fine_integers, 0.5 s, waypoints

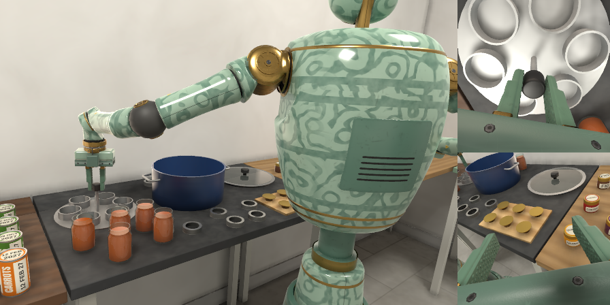R 325 -264 191, 34 89 -29, 93 -36 0, 90. L 223 717 90, 0 0 -100, 6 -100 0, 25. Base. Camera -808 419 479, 96 -11 -25, -10 -99 6
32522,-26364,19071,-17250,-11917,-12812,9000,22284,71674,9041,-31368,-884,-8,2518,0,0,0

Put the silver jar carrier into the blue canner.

32527,-26350,19052,-17252,-11917,-12810,9000,22311,71720,11504,-31410,-205,-11,0,-1,5,1
